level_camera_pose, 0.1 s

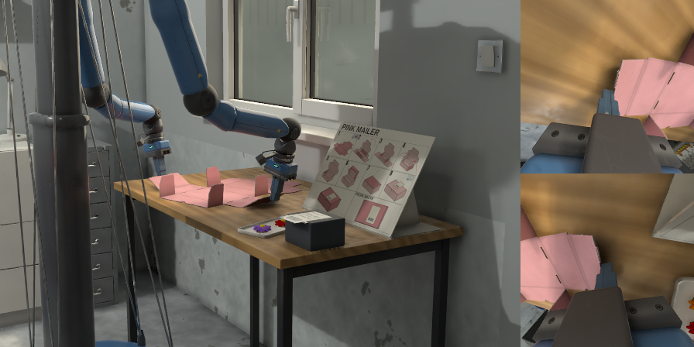R 47 515 2374, -18 97 17, 73 24 -64, 0. L -352 516 2723, 18 97 -16, 73 -24 -64, 0. Base. Camera 1312, 0 18 98, 100 0 0
R512629844482597517573524436000 L412629931518597484573476436000 B500500500

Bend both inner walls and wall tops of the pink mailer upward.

R508625847476594522571533438000 L416625927525594479571467438000
